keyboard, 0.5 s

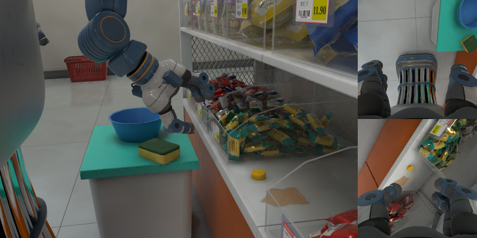R 21 188 667, 69 68 23, 43 -65 63, 56, tips 0 -40 116, 15 39 117, -15 39 117. L -389 46 821, 0 100 0, 99 0 12, 115, tips 0 72 116, 15 -71 117, -15 -71 117. Camera 349, -1 30 96, 100 4 0

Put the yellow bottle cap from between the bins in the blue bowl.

R> d53 f50 s6 i46 e29 j14 z5
